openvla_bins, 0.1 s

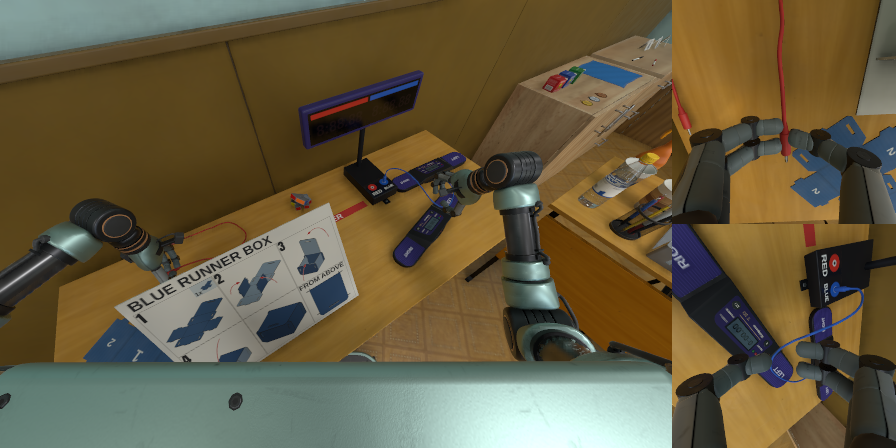R 310 -80 673, -16 11 98, -30 -95 6, 23, tips 0 -21 129, 12 19 131, -12 20 130. L -444 131 616, -1 59 81, 46 72 -52, 4, tips 0 12 129, 12 -9 130, -12 -9 131. Base. Head 0 55. Camera 650, 0 -57 -82

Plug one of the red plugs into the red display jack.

128 128 128 128 128 128 47 128 128 128 128 128 128 128 128 128 130 115 114 128 135 137 0 128 128 128 128 128 128 128 128 128 128 128 128 128 128
